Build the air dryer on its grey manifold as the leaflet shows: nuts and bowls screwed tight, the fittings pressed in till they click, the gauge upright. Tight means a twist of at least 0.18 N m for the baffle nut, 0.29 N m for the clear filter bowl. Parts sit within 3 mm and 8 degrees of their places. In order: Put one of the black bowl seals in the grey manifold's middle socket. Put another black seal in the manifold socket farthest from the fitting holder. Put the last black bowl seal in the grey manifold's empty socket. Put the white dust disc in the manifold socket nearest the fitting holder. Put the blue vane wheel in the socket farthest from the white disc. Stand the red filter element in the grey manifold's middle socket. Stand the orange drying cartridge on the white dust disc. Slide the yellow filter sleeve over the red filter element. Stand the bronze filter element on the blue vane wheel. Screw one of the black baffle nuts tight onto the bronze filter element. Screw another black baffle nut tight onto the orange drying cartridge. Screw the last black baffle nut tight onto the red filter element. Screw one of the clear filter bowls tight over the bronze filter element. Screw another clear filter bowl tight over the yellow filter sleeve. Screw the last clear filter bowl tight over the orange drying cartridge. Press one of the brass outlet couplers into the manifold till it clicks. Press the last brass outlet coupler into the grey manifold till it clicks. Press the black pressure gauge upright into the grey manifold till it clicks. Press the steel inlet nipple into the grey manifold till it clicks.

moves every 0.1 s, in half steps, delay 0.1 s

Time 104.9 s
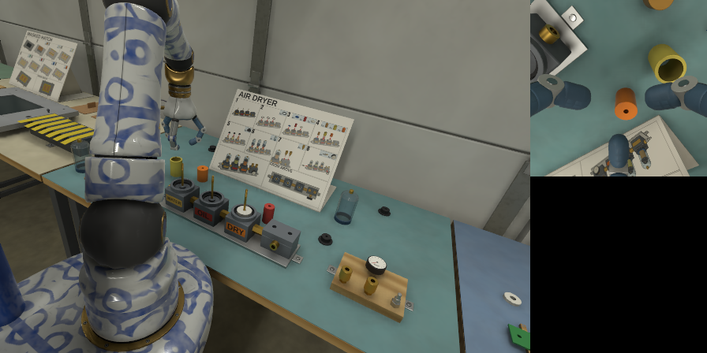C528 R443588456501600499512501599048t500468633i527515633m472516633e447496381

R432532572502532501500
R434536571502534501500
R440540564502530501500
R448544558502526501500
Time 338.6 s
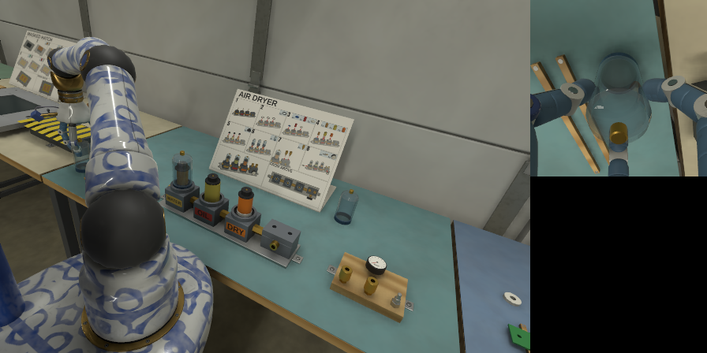C528 R367602461500600500472500596044t500470646i526516646m474515646e423528403

R502458499500498500500
R512438495500494500500
R522426489500488500500
R536418483500478500500
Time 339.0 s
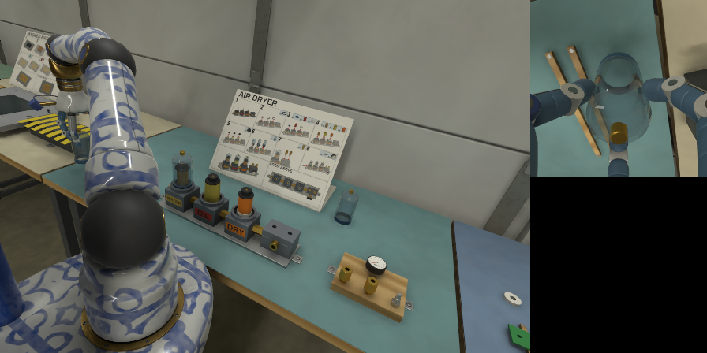C528 R368592460500600501469499595044t500470646i526515646m474515646e424525401

R548420478498468499500
R555426476498464499500
R561432474498464499500
R567438469498464499500
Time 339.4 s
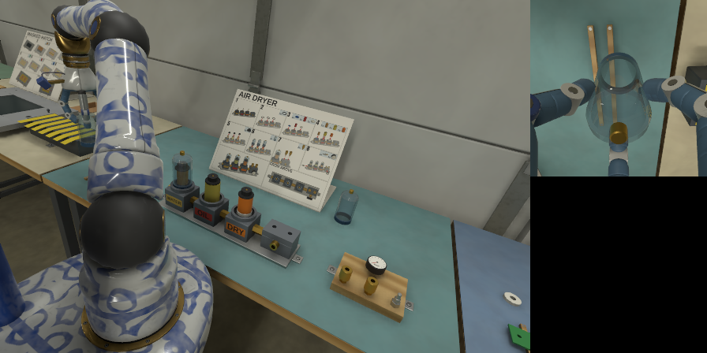C528 R379575456500600501447499585044t500470646i526515646m474515646e433512396

R571440468500462500500
R576446467500462500500
R579452464498464499500
R581460463499464498500e555460451
